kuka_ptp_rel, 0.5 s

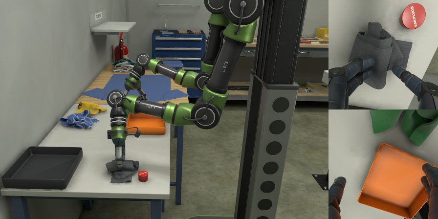R joints 22 0 107 31 -81 130, 490 -327 113, 0 1 -100, -86 -50 0, 126, tips 0 -75 145, 12 74 147, -12 74 146. L joints -16 8 89 -39 -109 -77, 493 168 61, 0 -1 -100, -10 99 -1, 30, tips 0 24 145, 12 -23 146, -12 -23 147. Torso joints 708. Base. Camera 319 1194 686, 0 -93 -37, -100 -1 1

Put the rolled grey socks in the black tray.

L: PTP_REL {A1 -7.42, A2 0.57, A3 0.49, A4 -4.83, A5 -0.95, A6 -2.94}
